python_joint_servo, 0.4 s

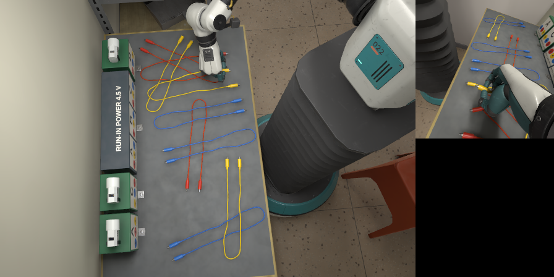R joints -27 63 115 88 -64 -37, 231 -329 68, -37 7 -93, 54 83 -15, 0, tips 18 36 105, 19 57 107, 6 44 63, -10 41 56, -22 41 51. Torso joints 418. Base. Camera 551 122 1094, -14 -25 -96, -87 49 0
arm.servo_j([-0.471, 1.102, 2.014, 1.544, -1.115, -0.651])
arm.gripper.move(0.000)
arm.move_thumb(0.018, 0.036, 0.105)
arm.move_index(0.019, 0.057, 0.107)
arm.move_middle(0.006, 0.044, 0.063)
arm.move_ring(-0.010, 0.041, 0.056)
arm.move_little(-0.022, 0.041, 0.051)
torso.move(0.418)
base.move(0.000, 0.000, 0.000)

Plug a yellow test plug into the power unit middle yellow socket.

arm.servo_j([-0.551, 1.152, 2.046, 1.416, -0.873, -0.310])
arm.move_thumb(0.019, 0.048, 0.100)
arm.move_index(0.021, 0.046, 0.102)
arm.move_middle(0.006, 0.045, 0.062)
arm.move_ring(-0.011, 0.043, 0.056)
arm.move_little(-0.021, 0.041, 0.051)
base.move(0.000, 0.000, 0.001)
